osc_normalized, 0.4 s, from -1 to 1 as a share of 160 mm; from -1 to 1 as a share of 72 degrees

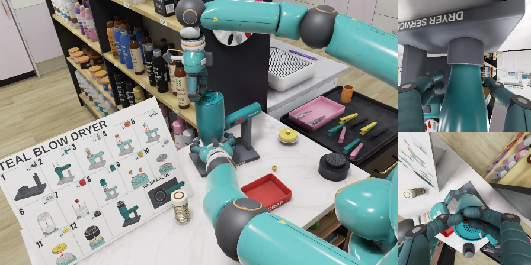R 597 -292 247, 1 0 -100, 27 -96 0, 5, tips 0 -12 129, 12 7 129, -12 13 132. L 571 -312 85, 50 -80 -34, 85 53 0, 74, tips 0 46 145, 12 -45 146, -12 -46 147. Base. Camera 197 410 735, 40 -69 -60, -89 -45 -8

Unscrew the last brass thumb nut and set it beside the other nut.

[-0.026, 0.018, 0.000, -0.010, -0.003, 0.713, 1.00, 0.000, 0.008, -0.002, 0.000, -0.008, -0.001, 0.000, -0.008, -0.005, 0.000, 0.000, 0.000, 0.000, 0.000, 0.000, -0.18, 0.000, 0.000, 0.000, 0.000, 0.000, 0.000, 0.000, 0.000, 0.000, 0.000, 0.000, 0.000]
